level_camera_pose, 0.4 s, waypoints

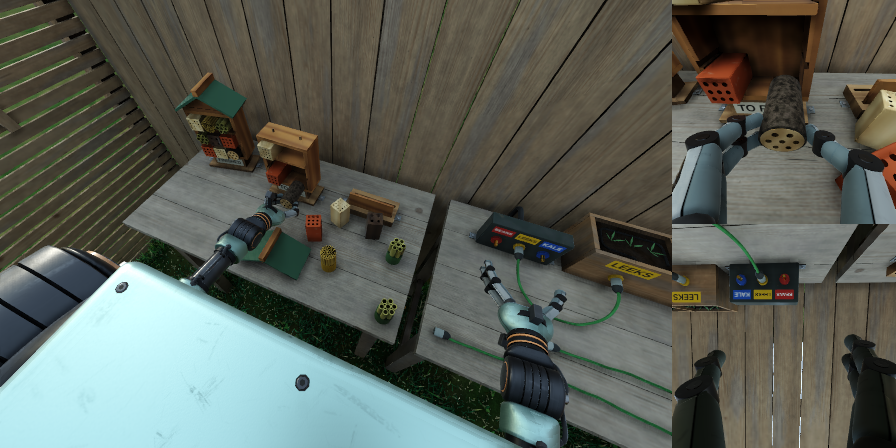R 414 544 214, 45 28 85, -89 7 45, 126, tips 0 -75 146, 12 74 147, -12 74 147. L -166 681 554, 31 45 84, 93 5 -38, 41, tips 0 29 145, 12 -30 147, -12 -29 146. Base. Camera 784, 0 83 56, 100 0 0
R603636304545528585411507545126t500500500i500500500m500500500 L458670388531545584593505462041t500500500i500500500m500500500 B500500500

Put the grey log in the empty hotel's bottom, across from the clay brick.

R604636304 L462670395531545584593505462026t500477492i500520495m500519495
